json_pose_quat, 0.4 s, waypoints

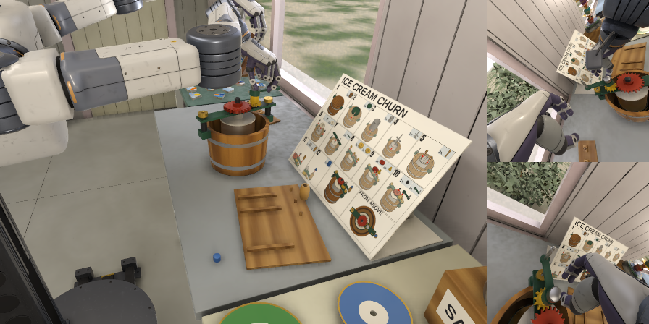R 654 -10 1020, 1 0 -100, 81 -59 1, 24, tips 12 29 124, 24 68 125, 6 68 125, -10 40 66, -22 39 60. L 719 181 1112, 0 0 -100, -49 87 0, 34, tips 15 -22 124, 24 -71 125, 6 -71 126, -10 -40 66, -22 -39 59. Base. Camera 169 -797 1341, 40 74 -53, 88 -47 0
{"right": {"position": [0.654, -0.010, 1.020], "rotation": [0.002, 0.892, 0.451, 0.002], "gripper": 0.024, "thumb": [0.012, 0.029, 0.124], "index": [0.024, 0.068, 0.125], "middle": [0.006, 0.068, 0.125], "ring": [-0.010, 0.040, 0.066], "little": [-0.022, 0.039, 0.060]}, "left": {"position": [0.719, 0.181, 1.112], "rotation": [0.001, 0.254, -0.967, 0.002], "gripper": 0.034, "thumb": [0.015, -0.022, 0.124], "index": [0.024, -0.071, 0.125], "middle": [0.006, -0.071, 0.126], "ring": [-0.010, -0.040, 0.066], "little": [-0.022, -0.039, 0.059]}, "base": [0.000, 0.000, 0.000]}

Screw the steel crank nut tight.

{"right": {"position": [0.645, 0.016, 1.020], "rotation": [-0.003, 0.892, 0.451, -0.001], "gripper": 0.031, "thumb": [0.014, 0.023, 0.125], "ring": [-0.010, 0.041, 0.065], "little": [-0.021, 0.039, 0.060]}, "left": {"position": [0.719, 0.182, 1.112], "thumb": [0.015, -0.022, 0.125], "little": [-0.021, -0.039, 0.059]}}
